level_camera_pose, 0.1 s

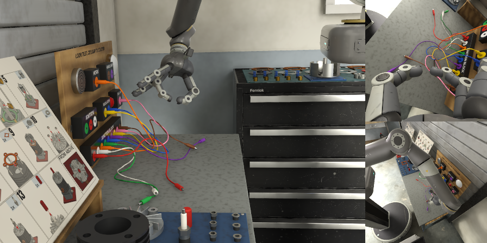R -35 259 1304, -10 78 -62, -91 -33 -27, 16, tips 0 -20 157, 30 125 157, 0 18 160, -30 122 159. Base. Camera 411, -1 24 97, 100 3 0
R491565576490578438409467473016t500500500i500500500m500500500r500500500 B500500500

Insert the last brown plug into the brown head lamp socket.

R495569574509579439422468446016r500504497
